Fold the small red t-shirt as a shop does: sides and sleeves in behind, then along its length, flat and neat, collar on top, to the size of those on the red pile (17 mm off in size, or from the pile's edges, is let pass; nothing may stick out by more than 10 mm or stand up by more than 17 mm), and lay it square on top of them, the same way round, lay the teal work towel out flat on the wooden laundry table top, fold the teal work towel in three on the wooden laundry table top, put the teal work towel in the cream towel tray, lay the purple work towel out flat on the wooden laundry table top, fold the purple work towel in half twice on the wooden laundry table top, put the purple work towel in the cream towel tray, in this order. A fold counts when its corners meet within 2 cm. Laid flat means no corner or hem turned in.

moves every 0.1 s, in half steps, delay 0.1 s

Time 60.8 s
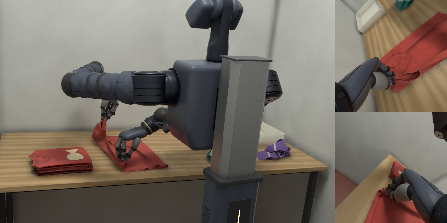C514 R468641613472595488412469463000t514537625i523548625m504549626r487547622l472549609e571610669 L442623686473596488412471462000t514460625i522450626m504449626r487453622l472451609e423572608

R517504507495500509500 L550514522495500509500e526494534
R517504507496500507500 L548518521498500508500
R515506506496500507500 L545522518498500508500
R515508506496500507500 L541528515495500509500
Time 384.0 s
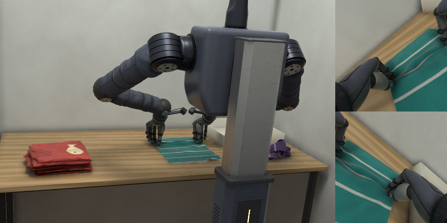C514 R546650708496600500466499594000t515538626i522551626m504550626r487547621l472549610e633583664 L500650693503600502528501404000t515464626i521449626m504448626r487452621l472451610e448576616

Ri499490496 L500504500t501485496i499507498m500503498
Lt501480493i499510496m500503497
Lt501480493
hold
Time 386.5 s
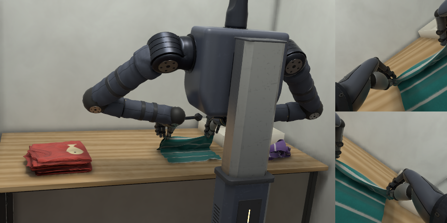C514 R555632679481591537469459586000t514540626i521553626m504552626r487547621l472549610e653587647 L509632664494591541525542413000t516461625i522448626m503450625r487452621l472452610e442584599

R514510462510500503500 L514510462510500503500e512520485
R510510470508500502500 L512510470508500502500e512518487
R508510479506500502500 L508510479505500504500e509512490
R504506486504500501500 L504506486503500503500e505508495
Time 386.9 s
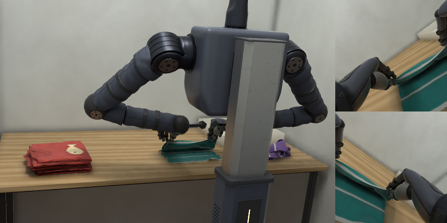C514 R558634671478587544470451582000t514540626i521553626m504552626r487547621l472549610e655589641 L513634655492587549524549416000t516461625i522448626m503450625r487452621l472452610e445589595

R502504494 L500504494
R501502498 L501502498
hold
hold
hold
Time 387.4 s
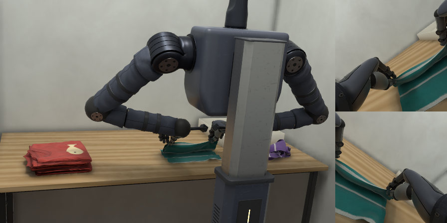C514 R558635670478586545470450581000t514540626i521553626m504552626r487547621l472549610e655590640 L513635654491586549524550417000t516461625i522448626m503450625r487452621l472452610e445589595

R501502496 L501502496
R503504490502500501500 L503504490502500501500
R506508485504500501500 L507508483504500501500
R508512479504500501500e502502492 L510512478504500501500
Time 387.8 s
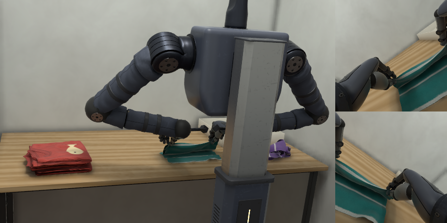C514 R559635669478586546470449581000t514540626i521553626m504552626r487547621l472549610e656590639 L513635653491586550523551417000t516461625i522448626m503450625r487452621l472452610e445590594

R510516478504500501500 L511516474504500501500
R508518477503500503500 L509518475504500501500
R508520479503500503500 L508520477504500501500
R507520481504500501500 L508520477504500501500
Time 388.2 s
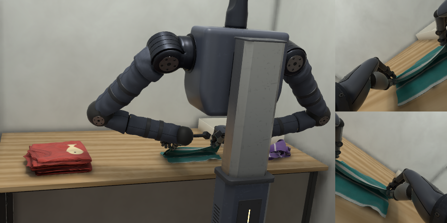C514 R561639664476584548471447579000t514540626i521553626m504552626r487547621l472549610e656591637 L515639648490584553523554419000t516461625i522448626m503450625r487452621l472452610e447593592

R507520481 L508520479
R507522481 L507522483e509510496
R506524485 L507524483e511508499
R506524487 L506524485
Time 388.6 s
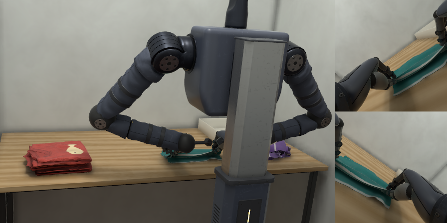C514 R562644660476584549471445579000t514540626i521553626m504552626r487547621l472549610e656592634 L517644644490584554523555420000t516461625i522448626m503450625r487452621l472452610e450596590

R503518490 L505518489
R502512494 L502512492
hold
L500502500
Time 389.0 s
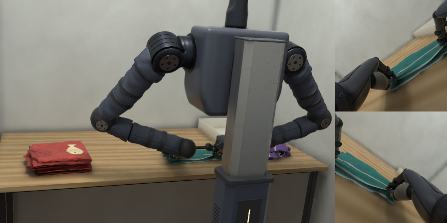C514 R563647658476584549471445579000t514540626i521553626m504552626r487547621l472549610e656593633 L518647641490584554523555419000t516461625i522448626m503450625r487452621l472452610e451597589

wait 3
R501498498 L501498498
R501498496t502511496i500494498m500501499r500505501l499505501 L501496496t500489496i498505498m501498500r500495501l499495501
R502496492t501494499i501510501m500513501r499518502l498513501 L502496492t500505499i499490501m500486501r499485502l498485501
R503494490t501480499i500521499m500519500r498529502l499525500 L503494490t499519499i499480500m500477501r499476502l500474500
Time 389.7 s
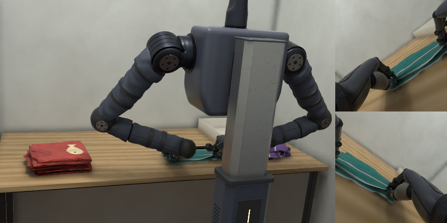C514 R563647658476584549471445579000t514540626i521553626m504552625r487548622l472550610e656593632 L518647641490584554523555419000t516461625i522448626m504449625r487451622l472450610e451597589

R506492487498500499500t500476499i500523499m500521500r500520500l501523499 L503492488498500499500t500523500i500477500m500482500r500478500
R506490485496500499500t500482500r502508498 L504490485496500499500i500484499m500486500r501487498
R505490483494500498500t500493500r502505498l502507499 L507490483494500498500t500507500i500493499r501493498l501493499
R505488481490500497500i500501500 L507488481490500497500
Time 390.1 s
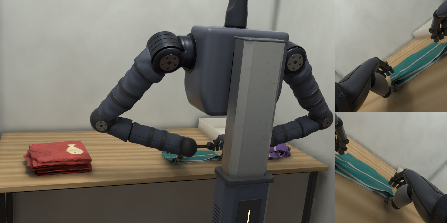C514 R564645655477585548471447580043t515518625i521576625m504575625r487573622l472576610e658592631 L519645638490585552523553418042t515482625i521425626m504426626r487426622l472425610e451597587

R504482485487500494500e506492508 L506482485487500494500
R503474490483500493500l500501500e507488514 L503474488483500493500
R500466500477500492500e505484518 L500466500477498494500e486486515
R497458510474500491500e503482526 L497460510471500492500e484480522
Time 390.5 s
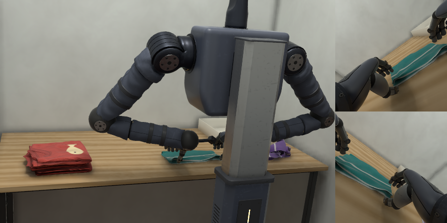C514 R565641652480590538469457585044t515517625i521576625m503576625r488577621l472579609e659590634 L520641635494590542525543413044t515483625i521424626m504423626r487423621l472421609e449596588

R494456521470500490500 L495456519469500492500e481476526
R493458527470500488500 L491458526469500492500e482474528
R490464528474500489500 L490464528473500493500e484474527
R489472526477500492500 L491472526479500494500e487476524
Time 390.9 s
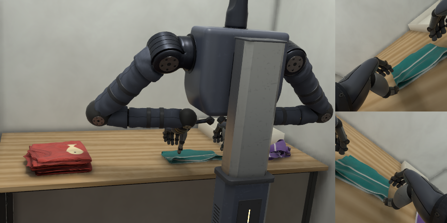C514 R564633655487597520467477591044t515517625i521576625m503576625r488577621l472579609e658587640 L519633638499597524527523407044t515483625i521424626m504423626r487423621l472421609e446592592

R494484515486500496500 L495484517486500496500
L498494506
R501500498
R501500498500500500500
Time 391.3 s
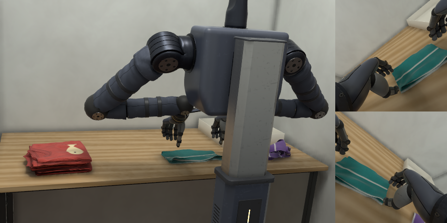C514 R563629658491599510466488593044t515517625i521576625m503576625r488577621l472579609e656585645 L518629641502599513528512405044t515483625i521424626m504423626r487423621l472421609e444588595

hold
hold
hold
R501506498499500498500 L501506496498500499500
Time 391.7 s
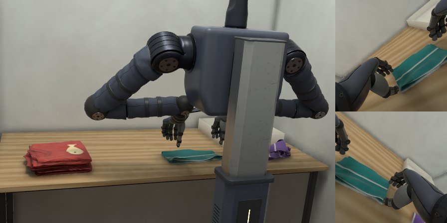C514 R563629658491599510466488593044t515517625i521576625m503576625r488577621l472579609e656585645 L518629641502599513528512405044t515483625i521424626m504423626r487423621l472421609e444588595

R502512494497500497500 L502514492496500499500
R505520491495500496500 L503522490494500500500
R507526489493500496500 L506528487492500500500
R507528489491500495500 L506530485490500499500
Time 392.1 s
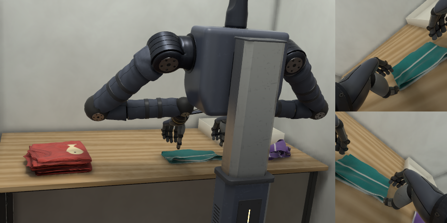C514 R564632657493600507466491594044t515517625i521576625m503576625r488577621l472579609e656586644 L518633639502600510528509404044t515483625i521424626m504423626r487423621l472421609e445590594

R505526489491500494500 L504528485490500499500
R505526489493500494500 L504528486492500500500
R506528487493500494500 L504528486492500500500
R505522489493500496500 L505524489492500500500e503504503
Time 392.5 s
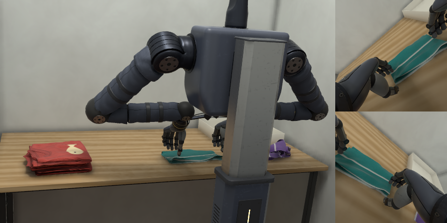C514 R565638654497600501466497594044t515517625i521576625m503576625r488577621l472579609e656587643 L519638636502600504528503404044t515483625i521424626m504423626r487423621l472421609e446591593

R504516493 L505520491494500500500
R503518497498500499500 L502522494
R501524496 L501526496
R502526494 L501524496
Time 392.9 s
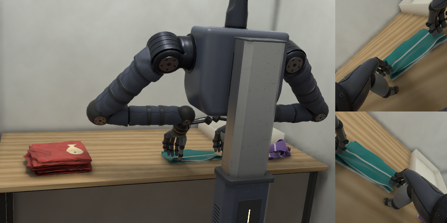C514 R566642652499600498466501594044t515517625i521576625m503576625r488577621l472579609e656588642 L520644634502600499528499404044t515483625i521424626m504423626r487423621l472421609e447592593

R502526492 L502520494
R502522492 L502516494
R502516494 L501512496
R501510496e497500503 L501508498
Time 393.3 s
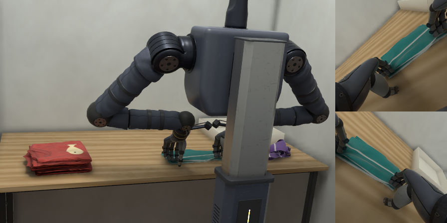C514 R567648651498600498466501594044t515517625i521576625m503576625r488577621l472579609e656589640 L520648633502600499528499404044t515483625i521424626m504423626r487423621l472421609e447593591

R501506496
hold
hold
R500496500m501500500 L501498498m501501500
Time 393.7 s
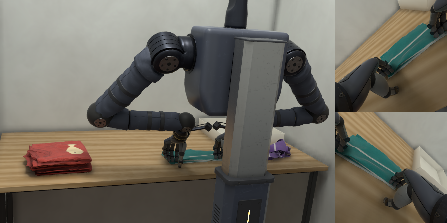C514 R567649650498600498466501594044t515517625i521576625m504576625r488577621l472579609e656589640 L520649633502600499528499404044t515483625i521424626m504423626r487423621l472421609e448594591

R500490500 L500492500
R499480502 L499482502
R499474504 L499472504e495490511
R497472510 L498470508m499500500
